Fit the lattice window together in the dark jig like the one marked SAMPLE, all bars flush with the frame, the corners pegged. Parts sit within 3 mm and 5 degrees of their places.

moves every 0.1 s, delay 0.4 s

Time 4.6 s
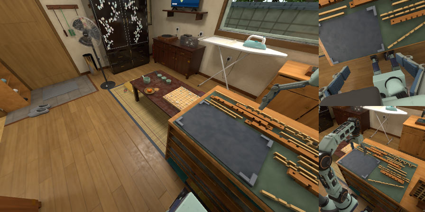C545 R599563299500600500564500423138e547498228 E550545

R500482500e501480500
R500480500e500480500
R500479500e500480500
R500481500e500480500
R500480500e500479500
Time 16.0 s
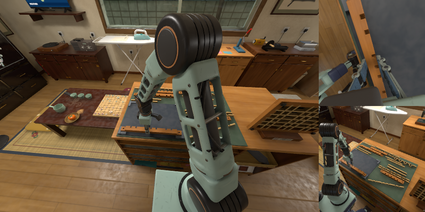C548 R483659344500600500508500600030e513516306 E505548

hold
hold
R500500500
hold
hold
hold
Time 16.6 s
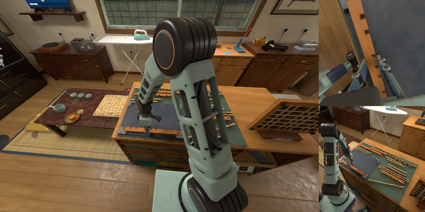C548 R483661344500600500508500600030e512518307 E505548

R500500500500500500511
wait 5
R500497500
R500490500
R500484500
R500482500
R500485500
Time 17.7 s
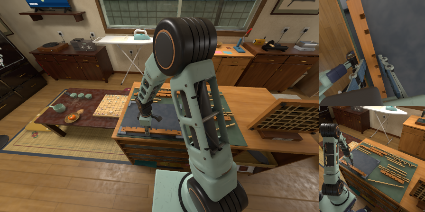C548 R483661344500600500508500600042e512517306 E505548

R500490500
R500495500
hold
hold
R500500500
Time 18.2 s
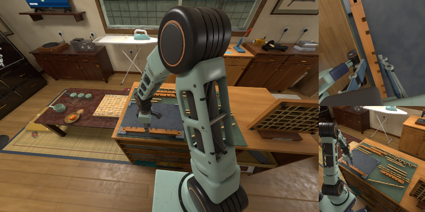C547 R483653344500600500508500600042e515513302 E505548

B502504500
B505511500
B508517500
B508518500
B506514500
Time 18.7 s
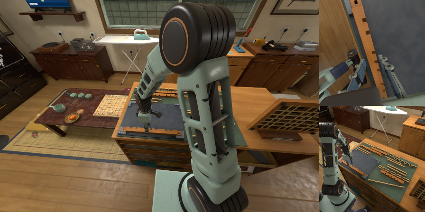C547 R482652345500600500508500600042e515513302 E505548

hold
hold
hold
hold
hold
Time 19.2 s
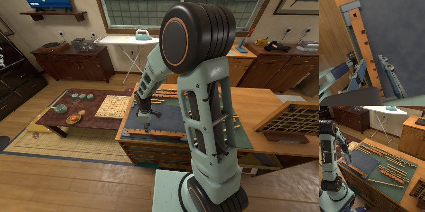C548 R483652344500600500508500600042e516513301 E505548

hold
R501500510
R501500522501500500500
R502500536502500500500
R503500545503500500500
R504500552503500500500
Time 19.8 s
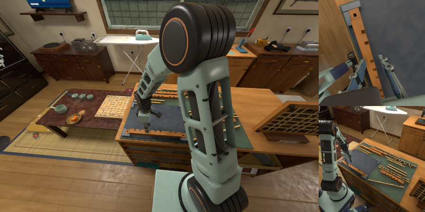C547 R483652345500600500507500600042e515514303 E505548

R503500552503500500500
R503500553504500500500
R503500554504500500500
R503500553504500500500
R503499554504500500500
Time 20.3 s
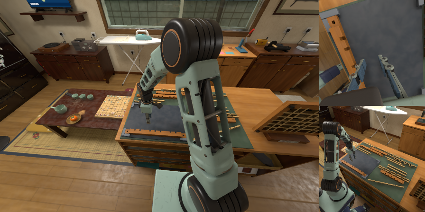C548 R484652368500600503508497600042e516521313 E505548

R503500553504501500500
R503500553504501500500
R503500554504500500500
R503500554504500500500
R503500550504500500500
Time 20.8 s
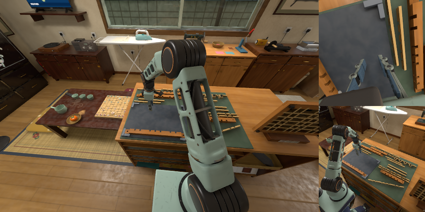C548 R486652397501600509508491599042e516535326 E505548

R502499548504500500500
R501499536
R500500525503500500500
R500499513
hold
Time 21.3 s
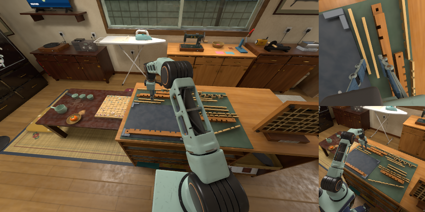C548 R488652426501599514508486599042e515557339 E505548

hold
hold
R499506502
R499512503
R500518503
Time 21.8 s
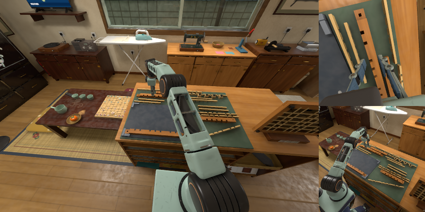C548 R489652435501599517508483598042e515565341 E505548

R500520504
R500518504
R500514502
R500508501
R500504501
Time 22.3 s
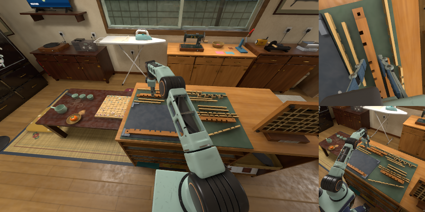C547 R489659436501599517508483598042e514571343 E505548

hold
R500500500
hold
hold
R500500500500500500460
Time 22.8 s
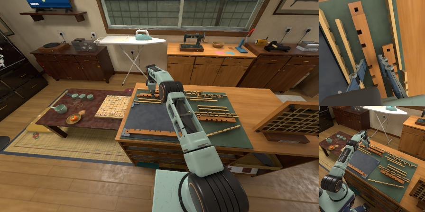C548 R489663437501599517508483598042e514575343 E505548

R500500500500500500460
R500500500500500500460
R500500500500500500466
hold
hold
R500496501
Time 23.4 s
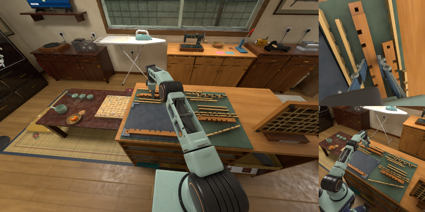C547 R489663437501599517508483598033e514575343 E505548

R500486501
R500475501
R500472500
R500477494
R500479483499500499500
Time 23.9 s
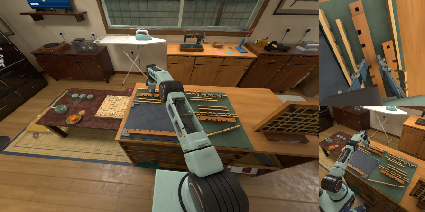C548 R489659437501599517508483598031e514574343 E505548

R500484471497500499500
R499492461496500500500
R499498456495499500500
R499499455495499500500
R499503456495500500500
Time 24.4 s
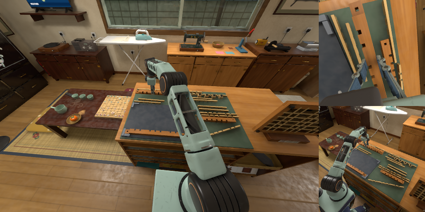C547 R488649430501599516508484598030e515557339 E505548

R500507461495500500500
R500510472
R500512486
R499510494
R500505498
